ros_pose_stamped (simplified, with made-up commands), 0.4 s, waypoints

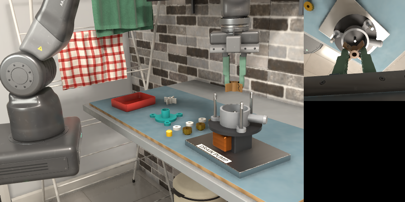R 571 -186 201, 1 0 -100, 90 -44 1, 23. Camera 258 -953 408, 13 95 -29, 99 -16 -6
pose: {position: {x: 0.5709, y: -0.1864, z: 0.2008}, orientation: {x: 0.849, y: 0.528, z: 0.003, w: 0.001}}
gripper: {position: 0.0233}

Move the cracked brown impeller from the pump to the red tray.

pose: {position: {x: 0.5147, y: -0.0539, z: 0.1927}, orientation: {x: 0.849, y: 0.529, z: 0.002, w: 0.000}}
gripper: {position: 0.0000}
